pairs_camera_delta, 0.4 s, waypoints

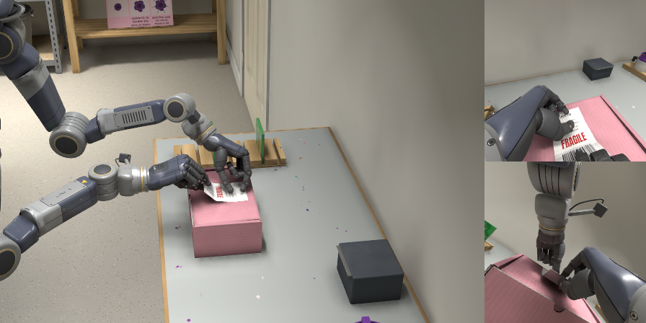R -87 53 1667, 78 46 41, 61 -72 -34, 0, tips 16 39 123, 17 50 125, 6 45 63, -10 43 56, -22 42 51. L -14 61 1685, 12 99 -5, -99 11 -9, 5, tips 17 -32 124, 15 -62 125, 7 -43 74, -10 -40 66, -22 -39 59. Base. Camera 1041, 0 -85 -53

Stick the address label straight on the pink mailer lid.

R: position x=+1 y=+1 z=+0 thumb thumb_x=+2 thumb_y=+8 thumb_z=-3 index index_x=+1 index_y=-8 index_z=-3 middle middle_x=+0 middle_y=+0 middle_z=+0 ring ring_x=+0 ring_y=+0 ring_z=+0 little little_x=+0 little_y=+0 little_z=+0 | L: position x=-1 y=+3 z=+2 rotation rx=+0.1 ry=-0.1 rz=+0.3 grip=+1 thumb thumb_x=-2 thumb_y=-1 thumb_z=-1 index index_x=+0 index_y=+2 index_z=+0 middle middle_x=-1 middle_y=+0 middle_z=-1 ring ring_x=+0 ring_y=+0 ring_z=+0 little little_x=+0 little_y=+0 little_z=+0 | base forward=+0 left=+0 turn_left=+0.0
